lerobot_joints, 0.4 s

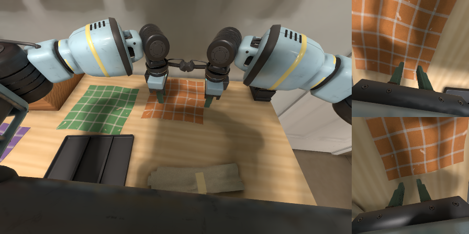R joints 120 24 -87 91 84 -91 -19, 551 -87 68, 7 -1 -100, 100 -6 7, 33. L joints 121 24 -90 87 89 -89 -29, 560 94 63, 3 -1 -100, -100 4 -3, 34. Torso joints 342. Base. Head 5 55. Camera 207 6 431, 57 5 -82, 9 -100 0
{"right_j1.pos": 119.8, "right_j2.pos": 23.7, "right_j3.pos": -87.3, "right_j4.pos": 91.4, "right_j5.pos": 84.5, "right_j6.pos": -90.9, "right_j7.pos": -19.3, "right_grip.pos": 30, "left_j1.pos": 121.5, "left_j2.pos": 23.7, "left_j3.pos": -90.2, "left_j4.pos": 87.5, "left_j5.pos": 88.8, "left_j6.pos": -88.7, "left_j7.pos": -28.7, "left_grip.pos": 31, "t1.pos": 341.5, "forward.pos": 0.0, "left.pos": 0.0, "turn_left.pos": 0.0, "pan.pos": 5.0, "tilt.pos": 55.0}

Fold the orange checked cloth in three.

{"right_j1.pos": 118.1, "right_j2.pos": 13.3, "right_j3.pos": -87.7, "right_j4.pos": 74.8, "right_j5.pos": 81.9, "right_j6.pos": -88.6, "right_j7.pos": -25.3, "right_grip.pos": 30, "left_j1.pos": 119.5, "left_j2.pos": 22.9, "left_j3.pos": -90.4, "left_j4.pos": 78.0, "left_j5.pos": 85.0, "left_j6.pos": -85.5, "left_j7.pos": -37.8, "left_grip.pos": 31, "t1.pos": 341.5, "forward.pos": 0.1, "left.pos": 0.1, "turn_left.pos": 0.0, "pan.pos": 5.0, "tilt.pos": 55.0}
